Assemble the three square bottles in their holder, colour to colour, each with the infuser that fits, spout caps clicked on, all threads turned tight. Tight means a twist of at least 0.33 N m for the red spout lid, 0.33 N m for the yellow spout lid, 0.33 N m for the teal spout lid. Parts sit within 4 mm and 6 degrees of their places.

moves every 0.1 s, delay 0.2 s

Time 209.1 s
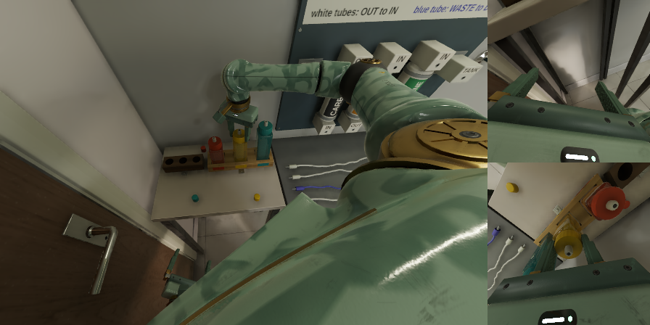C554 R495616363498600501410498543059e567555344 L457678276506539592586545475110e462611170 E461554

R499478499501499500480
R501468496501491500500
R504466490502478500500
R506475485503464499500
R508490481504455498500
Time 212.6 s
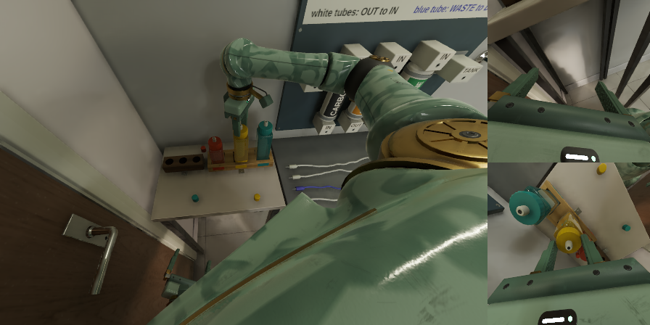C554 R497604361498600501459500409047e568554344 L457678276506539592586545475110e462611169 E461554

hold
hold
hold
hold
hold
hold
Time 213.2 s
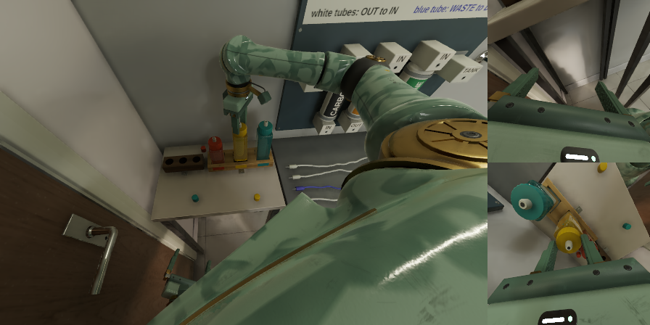C554 R496604363498600499459498409047e567554344 L457678276506539592586545475110e462611169 E461554

R500501499
R499504499501500500500
R499505499
R499505500501500500500
R500505500
R501506500
R501506499
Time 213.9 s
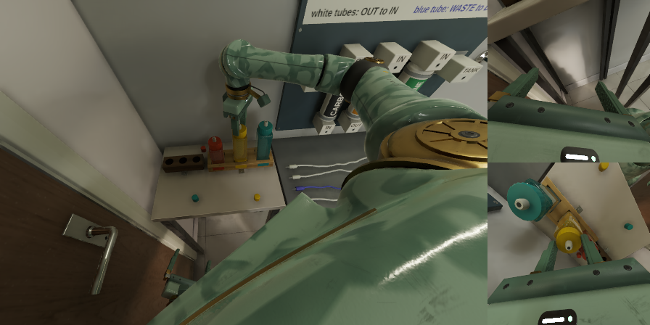C554 R496606363498600500459499409047e567555344 L457678276506539592586545475110e462611170 E461554

R500505499
R500505499
R500506500
R500506500
R500505500
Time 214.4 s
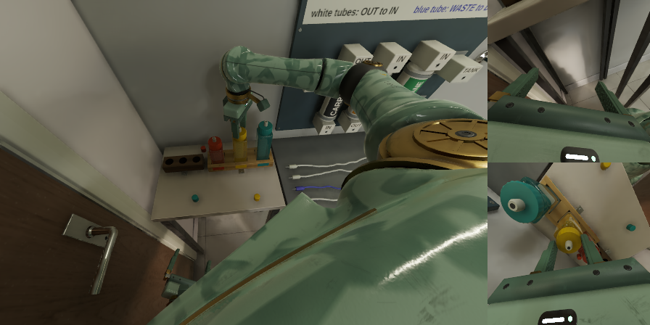C554 R496609363498600501459500409047e567556344 L457678276506539592586545475110e462611169 E461554

R500505499
R500504499
R500499500
R500499500
hold
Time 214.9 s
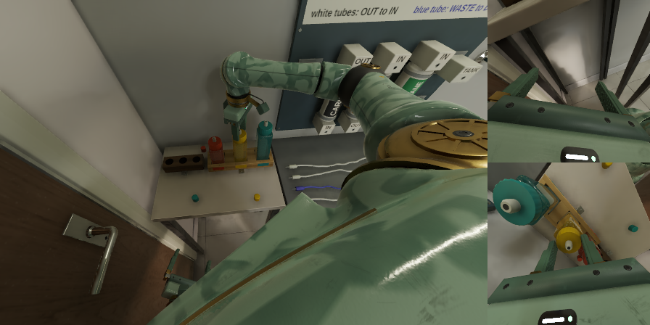C554 R496611363498600501459500409047e567558344 L457678276506539592586545475110e462612170 E461554

hold
hold
hold
R500499500500500500515
R500500499
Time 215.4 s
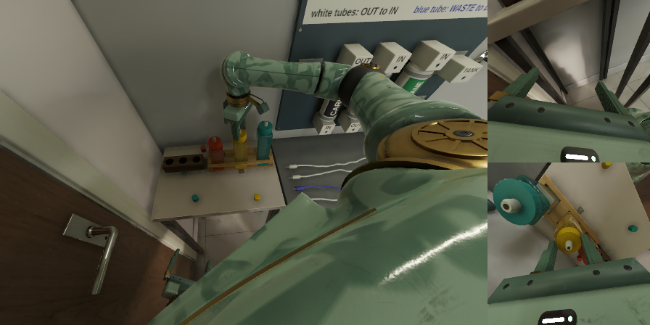C554 R496611363498600500459500409047e567558343 L457678276506539592586545475110e462611170 E461554

hold
hold
hold
R500502500
R500506500
R499509500
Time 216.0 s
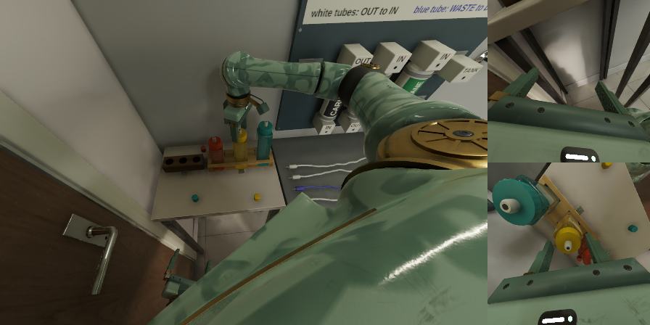C554 R496611363498600500459500409062e567558343 L457678276506539592586545475110e462611170 E461554

R499508500501500500500
R499505500
R500502500
hold
R500500500500500500476
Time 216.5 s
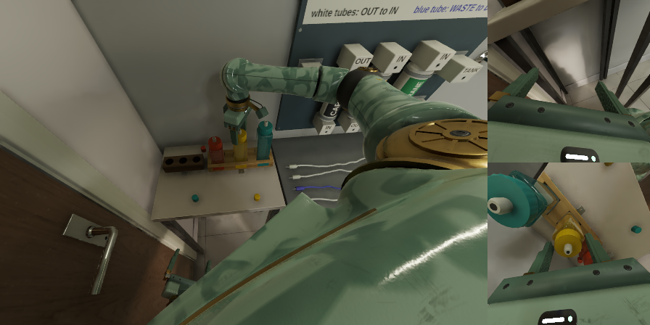C554 R495615363498600501459500409062e566559343 L457678276506539592586545475110e462611169 E461554

hold
hold
hold
hold
hold
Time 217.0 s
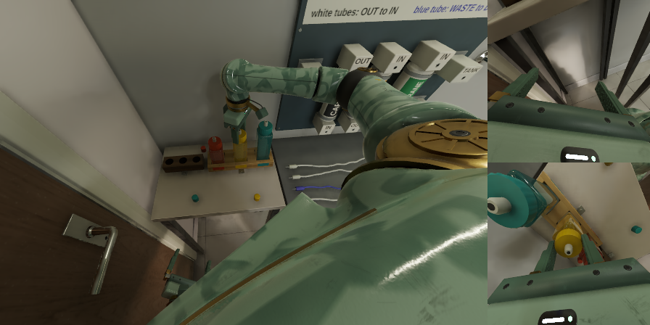C554 R495615363498600501459500409048e566559343 L457678276506539592586545475110e462611170 E461554

R500499500500501500500
R500500500500505500500
R500501500500508500500
R501502500500510500500
R501503499500512500500
R500500500500499500500
hold
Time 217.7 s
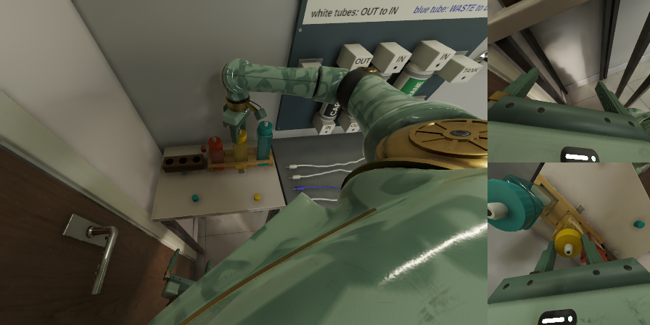C554 R495615364498600501451500413048e566559343 L457678276506539592586545475110e462612170 E461554

hold
hold
hold
R500500500500500500515
hold
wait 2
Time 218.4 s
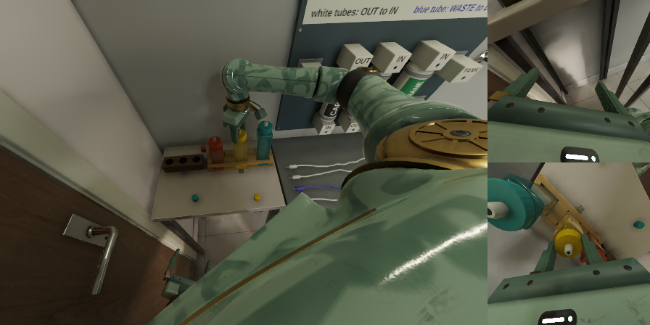C554 R495615364498600501453500412059e566559343 L457678276506539592586545475110e462611170 E461554

R500498499
R500488499
R501475499
R505468487500494498500
R511469471501486496500
R515490459501480494500
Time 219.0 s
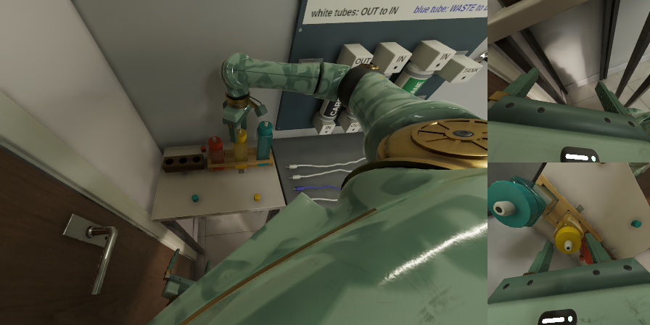C554 R495611363498600501453500412062e567557344 L457678276506539592586545475110e462611169 E461554

R518516455500478493479
R517536455499478492500
R516544458499479493500
R515547460499480493500
R515546461498481493500
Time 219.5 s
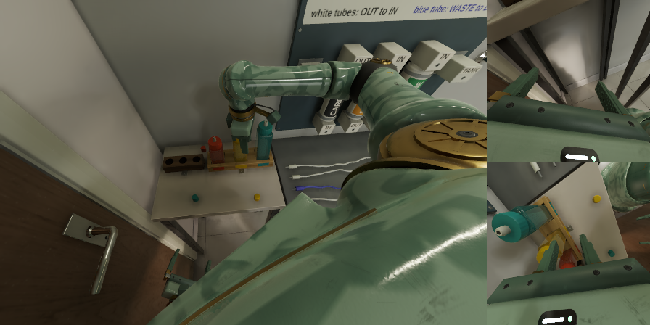C554 R502611344508600504484505401041e571556343 L457678276506539592586545475110e462611170 E461554

R513542464498483494500
R511538468498485495500
R509531476499489496500
R506525484499492498500
R504517492499496499500
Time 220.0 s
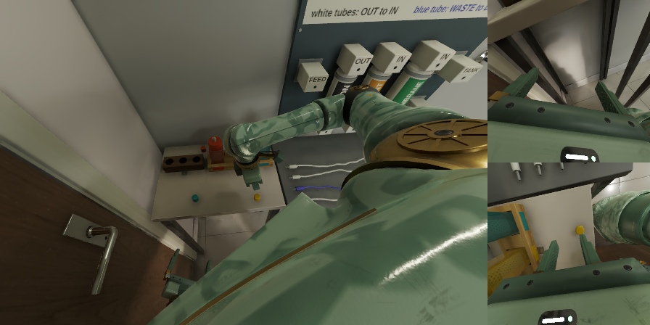C554 R509634326518598506517503401041e569569339 L457678276506539592586545475110e462611169 E461554

R502511496
R500505498500499500500
hold
hold
hold
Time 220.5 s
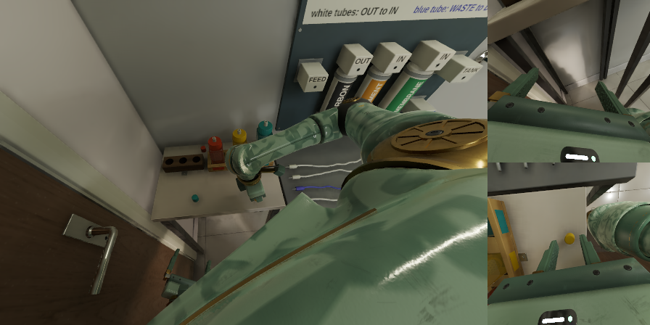C554 R511643321520598506525501403041e568574337 L457678276506539592586545475110e462611169 E461554

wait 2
R501509501
R501518501
R501520500500501500500
R500517500
R500510500500500500500
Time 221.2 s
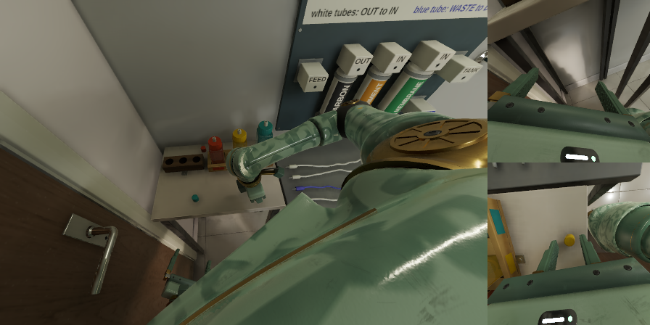C554 R511647321520598507525502403041e568575336 L457678276506539592586545475110e462611170 E461554

hold
hold
R500499500500500500470
hold
hold
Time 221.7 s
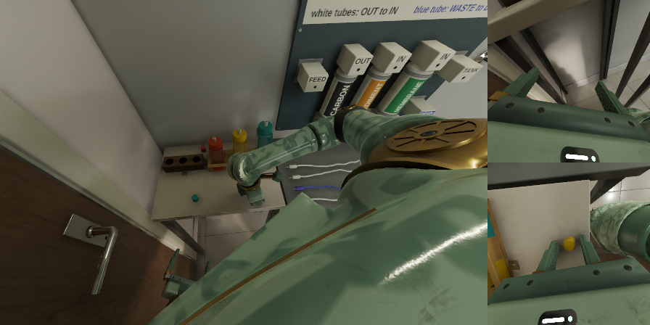C554 R511651321520598507524501403041e568578334 L457678276506539592586545475110e462611170 E461554

hold
hold
hold
R500486500500499500500
R499472503500497500500
R494459515500487500500
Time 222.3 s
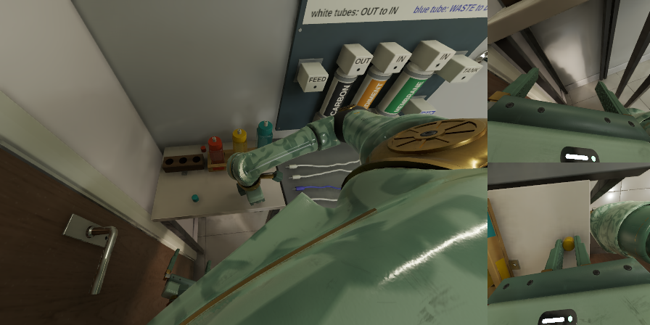C554 R511651321520598506525501403022e568577335 L457678276506539592586545475110e462611170 E461554

R490453527500476500500
R487450535500470499500
R487451538500468499500
R486451538500467500500e502480507
R486452538500467500500
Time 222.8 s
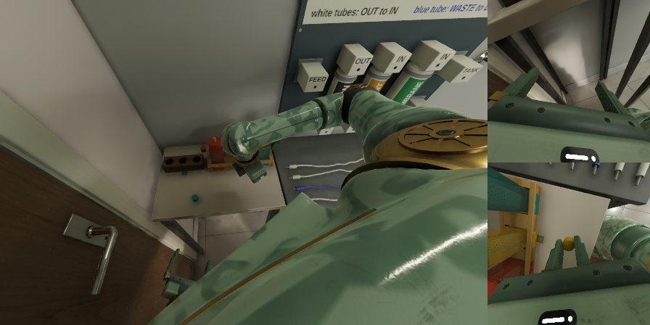C554 R507628332517598513556502417022e569567340 L457678276506539592586545475110e462611170 E461554

R486453539501466500500
R485454539501466500500
R485463539501466500500
R486476538500467500500
R489493530500473500500
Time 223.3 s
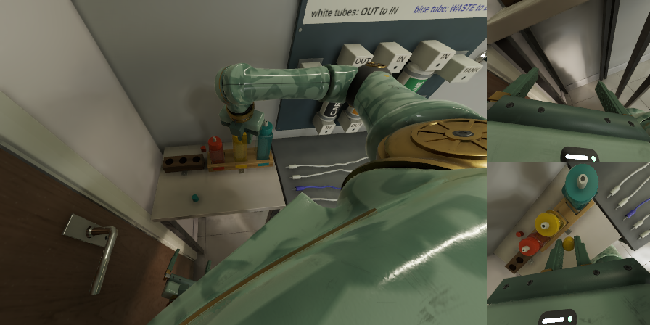C554 R500603352506597522593502464022e569557343 L457677276506539592586545475110e462611169 E461554

R493505520501481500500
R496510509501490500500
R498509503
hold
hold
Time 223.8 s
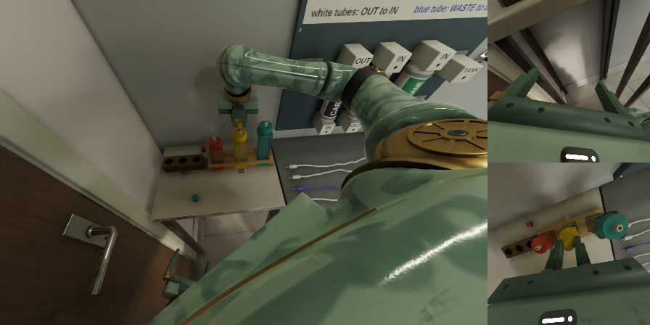C554 R496602364498597523600502499022e568559343 L457677276506539592586545475110e462611169 E461554

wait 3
R501501499
R500503499
R500505498
R500506499
R500505499
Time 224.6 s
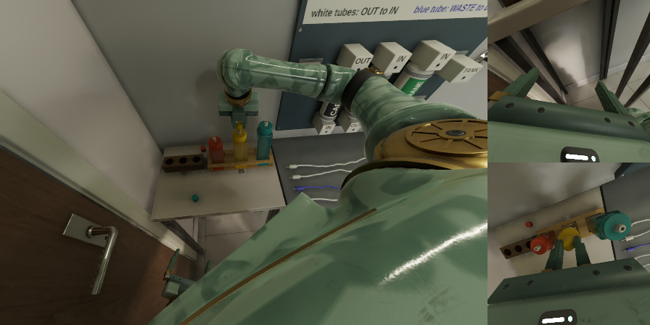C554 R496603364498597524600502498022e569560342 L457677276506539592586545475110e462611169 E461554

R500505500
R500505499
R500506500
R500505500
R500505500
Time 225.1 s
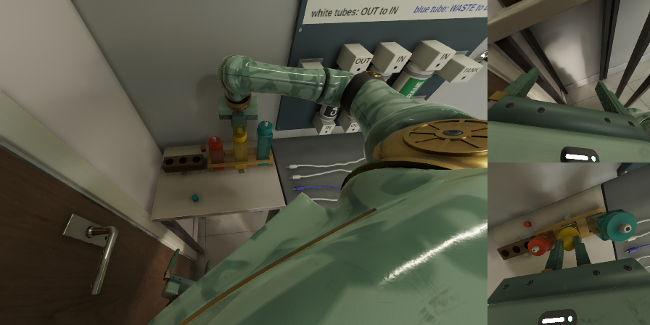C554 R496606364498597524600502499022e569561342 L457677276506539592586545475110e462611169 E461554

R500505499
R500506499
R500505500
R501507500
R501509500
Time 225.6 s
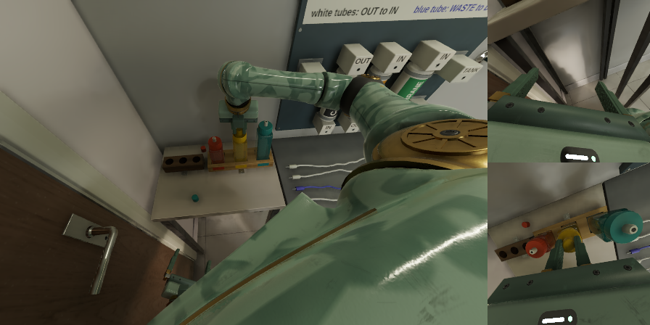C554 R496609364498597524600502498022e569562341 L457677276506539592586545475110e462611170 E461554

R500511499
R500513499
R500516499
R500518499
R501520499
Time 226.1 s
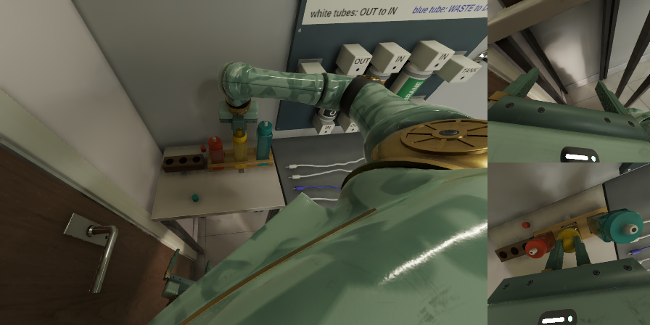C554 R495609364498597525600502498022e569563342 L457678277506539592586545475110e462612170 E461554

R501521499
R500501502500500500500
R500501501498500500500
R499502501498500500500
hold
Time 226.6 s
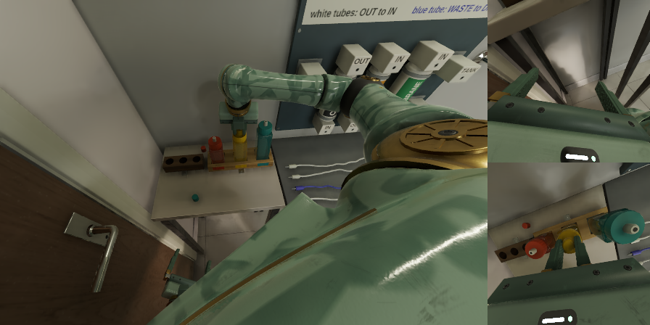C554 R496610364498596526600502499022e569563342 L457678277506539592586545475110e462612170 E461554

hold
hold
R501499498497500499500
R502498497
R501497498 L500500500
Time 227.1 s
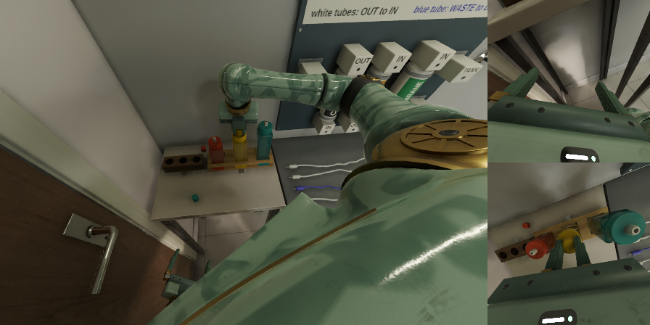C554 R495610364498597525600502499022e569563341 L457677276506539592586545475110e462611170 E461554

R501498498498500500500
hold
hold
R500500499
R500501499499500500513
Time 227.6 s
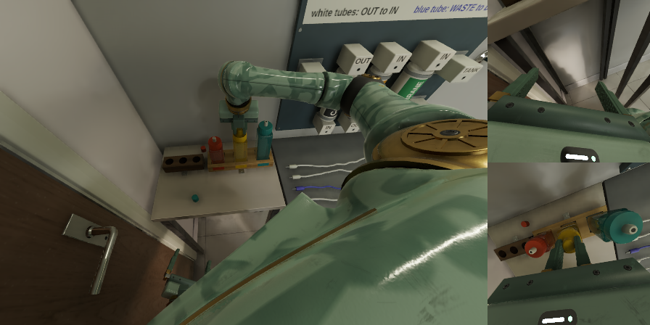C554 R496609363498597523600502499022e569562341 L457678276506539592586545475110e462611169 E461554

hold
hold
hold
R500497500
R500485500
R498474501500503500507
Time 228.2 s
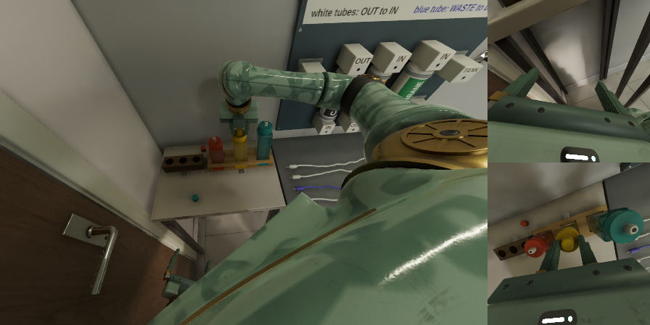C554 R496609363498598522600502499035e569562341 L457678276506539592586545475110e462611170 E461554

R491473504500519504500
R482480506500536508500
R476491508500546511500
R474500509500550512500
R474506509499552513500
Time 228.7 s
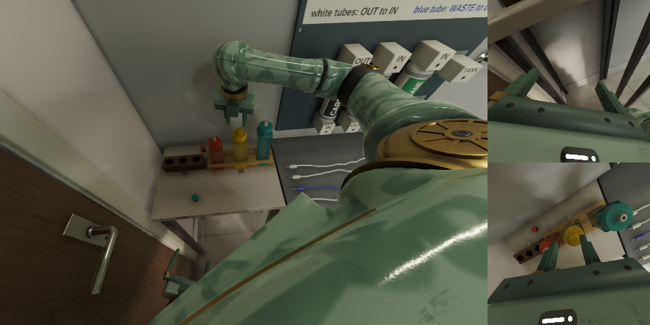C554 R492600365498598522596508473042e565557344 L457678276506539592586545475110e462612170 E461554

R474509509499553513500
R474512509499553512500
R474514508499552512500
R474516508499552512500e475510498
R474518509499553513500
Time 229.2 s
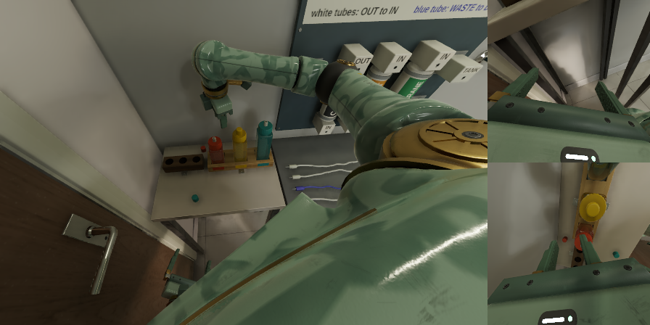C554 R479602370496598521533521408042e552557346 L457678276506539592586545475110e462611170 E461554

R474528509499553513500
R474537508499552513500
R474543508498552512500
R475544508498551512500
R479544507498543511500
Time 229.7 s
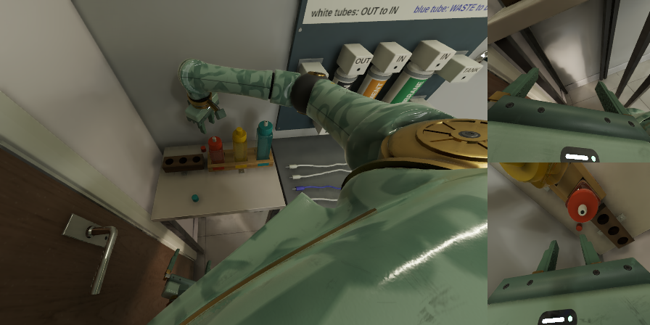C554 R465615374494598521441514420042e539563344 L457678276506539592586545475110e462611169 E461554

R485542504499532508500
R492535502500518505500
R497528500
R500519500
R500511500
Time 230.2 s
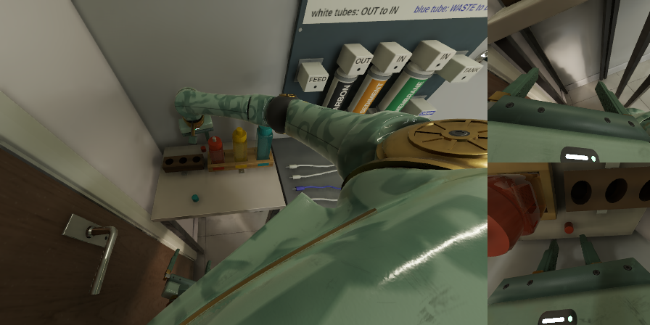C554 R456636378493598521403499474042e525572337 L457678276506539592586545475110e462611169 E461554

hold
R501502499500500500500
hold
hold
R500499500
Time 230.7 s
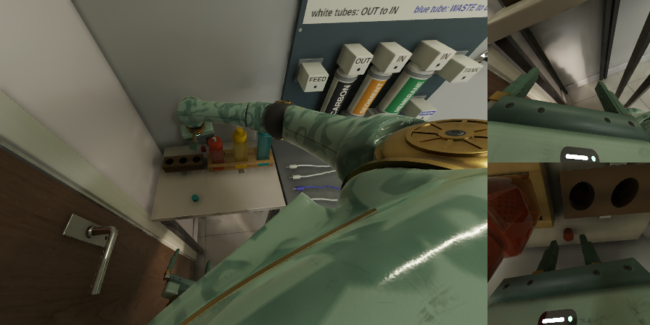C554 R455642378493597522403498474042e524575336 L457678276506539592586545475110e462611169 E461554

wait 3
R499508502
R499516503501501501500
R499519502
R499515501
R499508500501500500500
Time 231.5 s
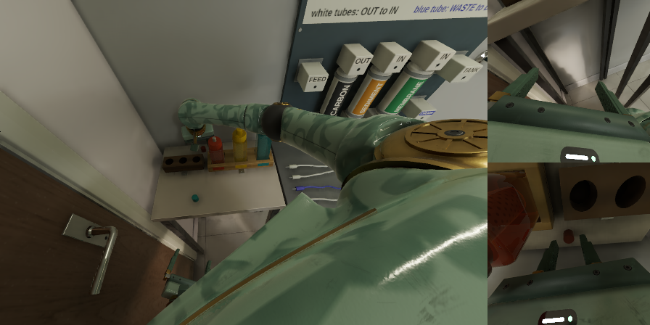C554 R455646378493597522403498475042e523576334 L457678276506539592586545475110e462611169 E461554

R500503500
hold
R501500500500500500469
hold
hold
